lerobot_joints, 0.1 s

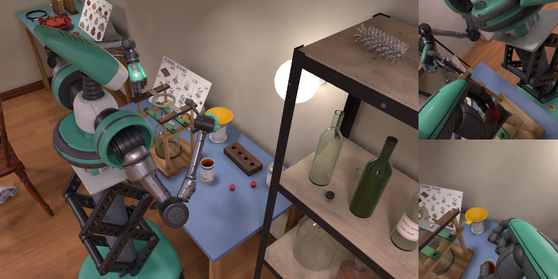R joints 9 35 9 139 67 -89 39, 372 -152 1100, -10 58 -81, 98 17 1, 24, tips 16 20 107, 17 74 108, 6 44 74, -10 40 66, -21 40 60. L joints 73 90 -61 130 129 -81 -65, 281 230 1098, 1 1 -100, 25 97 1, 16, tips 15 -31 124, 24 -62 124, 5 -63 124, -10 -43 56, -22 -42 51. Torso joints 325. Base. Camera -300 -1093 2045, 46 60 -66, 80 -60 1
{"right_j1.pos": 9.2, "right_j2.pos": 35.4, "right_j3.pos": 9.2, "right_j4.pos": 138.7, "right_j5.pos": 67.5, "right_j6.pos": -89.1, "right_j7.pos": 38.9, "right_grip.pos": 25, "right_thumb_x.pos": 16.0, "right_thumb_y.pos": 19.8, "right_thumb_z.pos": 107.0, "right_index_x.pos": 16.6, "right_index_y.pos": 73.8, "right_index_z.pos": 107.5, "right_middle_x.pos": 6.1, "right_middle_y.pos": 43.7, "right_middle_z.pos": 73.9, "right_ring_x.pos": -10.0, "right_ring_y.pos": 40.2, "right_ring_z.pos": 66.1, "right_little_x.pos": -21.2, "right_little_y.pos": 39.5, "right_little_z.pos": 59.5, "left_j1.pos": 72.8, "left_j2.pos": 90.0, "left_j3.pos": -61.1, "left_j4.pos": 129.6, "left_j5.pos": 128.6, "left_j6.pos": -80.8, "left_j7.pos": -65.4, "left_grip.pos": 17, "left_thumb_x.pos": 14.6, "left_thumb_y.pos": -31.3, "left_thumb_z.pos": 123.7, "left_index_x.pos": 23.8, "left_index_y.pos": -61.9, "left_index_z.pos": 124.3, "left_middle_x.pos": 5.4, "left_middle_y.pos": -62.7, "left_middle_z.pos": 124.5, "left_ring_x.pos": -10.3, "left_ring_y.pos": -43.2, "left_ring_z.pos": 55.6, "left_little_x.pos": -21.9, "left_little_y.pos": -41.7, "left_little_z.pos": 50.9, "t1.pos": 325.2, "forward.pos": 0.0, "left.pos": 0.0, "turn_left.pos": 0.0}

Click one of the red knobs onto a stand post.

{"right_j1.pos": 9.7, "right_j2.pos": 35.5, "right_j3.pos": 8.7, "right_j4.pos": 138.4, "right_j5.pos": 67.3, "right_j6.pos": -89.1, "right_j7.pos": 39.2, "right_grip.pos": 25, "right_thumb_x.pos": 16.0, "right_thumb_y.pos": 19.8, "right_thumb_z.pos": 107.0, "right_index_x.pos": 15.9, "right_index_y.pos": 73.5, "right_index_z.pos": 107.5, "right_middle_x.pos": 6.1, "right_middle_y.pos": 43.7, "right_middle_z.pos": 74.0, "right_ring_x.pos": -10.0, "right_ring_y.pos": 40.3, "right_ring_z.pos": 66.6, "right_little_x.pos": -20.9, "right_little_y.pos": 39.5, "right_little_z.pos": 59.5, "left_j1.pos": 72.7, "left_j2.pos": 89.5, "left_j3.pos": -61.0, "left_j4.pos": 128.9, "left_j5.pos": 128.7, "left_j6.pos": -81.5, "left_j7.pos": -65.3, "left_grip.pos": 1, "left_thumb_x.pos": 18.6, "left_thumb_y.pos": -59.3, "left_thumb_z.pos": 111.7, "left_index_x.pos": 22.0, "left_index_y.pos": -50.7, "left_index_z.pos": 120.7, "left_middle_x.pos": 5.4, "left_middle_y.pos": -49.8, "left_middle_z.pos": 118.6, "left_ring_x.pos": -10.6, "left_ring_y.pos": -43.6, "left_ring_z.pos": 55.3, "left_little_x.pos": -21.4, "left_little_y.pos": -41.3, "left_little_z.pos": 50.7, "t1.pos": 324.6, "forward.pos": 0.0, "left.pos": 0.0, "turn_left.pos": 0.0}
